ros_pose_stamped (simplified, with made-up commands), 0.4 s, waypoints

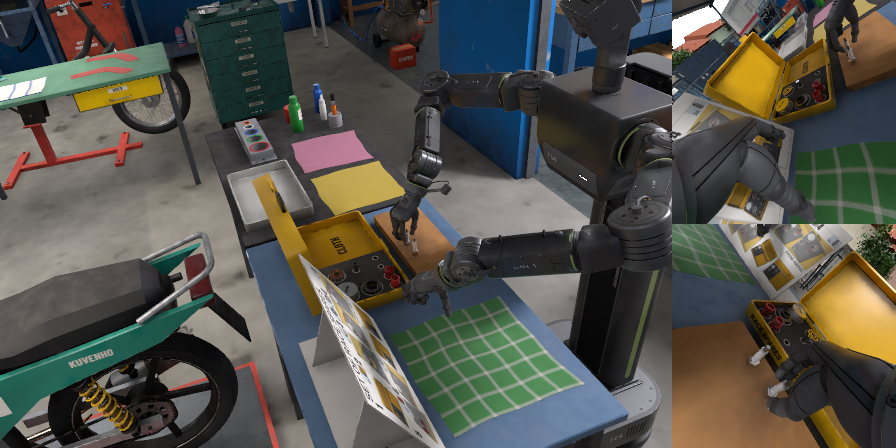R 473 -196 58, 0 0 -100, 93 38 0, 24, tips 13 21 105, 20 57 106, 5 57 105, -8 34 56, -18 33 50. L 577 143 125, 2 -1 -100, -57 82 -2, 81, tips 13 9 104, 20 -88 105, 6 -88 105, -8 -34 56, -18 -33 51. Base. Camera 968 960 993, -20 -80 -57, -94 32 -12
right_pose: {position: {x: 0.4728, y: -0.1960, z: 0.0580}, orientation: {x: -0.558, y: -0.830, z: 0.000, w: 0.001}}
right_gripper: {position: 0.0236}
right_thumb: {thumb_x: 0.0127, thumb_y: 0.0211, thumb_z: 0.1045}
right_index: {index_x: 0.0200, index_y: 0.0572, index_z: 0.1058}
right_middle: {middle_x: 0.0053, middle_y: 0.0574, middle_z: 0.1055}
right_ring: {ring_x: -0.0084, ring_y: 0.0336, ring_z: 0.0560}
right_little: {little_x: -0.0181, little_y: 0.0330, little_z: 0.0499}
left_pose: {position: {x: 0.5767, y: 0.1425, z: 0.1252}, orientation: {x: -0.301, y: 0.953, z: -0.010, w: 0.007}}
left_gripper: {position: 0.0806}
left_thumb: {thumb_x: 0.0126, thumb_y: 0.0090, thumb_z: 0.1037}
left_index: {index_x: 0.0204, index_y: -0.0878, index_z: 0.1048}
left_middle: {middle_x: 0.0055, middle_y: -0.0877, middle_z: 0.1050}
left_ring: {ring_x: -0.0083, ring_y: -0.0337, ring_z: 0.0557}
left_little: {little_x: -0.0182, little_y: -0.0326, little_z: 0.0505}
base: {forward: 0.0000, left: 0.0000, turn_left: 0.000}

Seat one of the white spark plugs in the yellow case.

right_pose: {position: {x: 0.4732, y: -0.1954, z: 0.0532}, orientation: {x: -0.558, y: -0.830, z: 0.001, w: 0.000}}
right_gripper: {position: 0.0242}
right_thumb: {thumb_x: 0.0127, thumb_y: 0.0214, thumb_z: 0.1045}
right_index: {index_x: 0.0206, index_y: 0.0578, index_z: 0.1053}
right_middle: {middle_x: 0.0053, middle_y: 0.0573, middle_z: 0.1055}
right_ring: {ring_x: -0.0084, ring_y: 0.0336, ring_z: 0.0563}
right_little: {little_x: -0.0174, little_y: 0.0330, little_z: 0.0499}
left_pose: {position: {x: 0.5764, y: 0.1427, z: 0.1254}, orientation: {x: -0.301, y: 0.954, z: -0.007, w: 0.004}}
left_thumb: {thumb_x: 0.0131, thumb_y: 0.0081, thumb_z: 0.1037}
left_index: {index_x: 0.0204, index_y: -0.0872, index_z: 0.1052}
left_middle: {middle_x: 0.0056, middle_y: -0.0879, middle_z: 0.1049}
left_ring: {ring_x: -0.0080, ring_y: -0.0338, ring_z: 0.0559}
left_little: {little_x: -0.0176, little_y: -0.0326, little_z: 0.0510}
base: {forward: 0.0002, left: -0.0001, turn_left: 0.000}
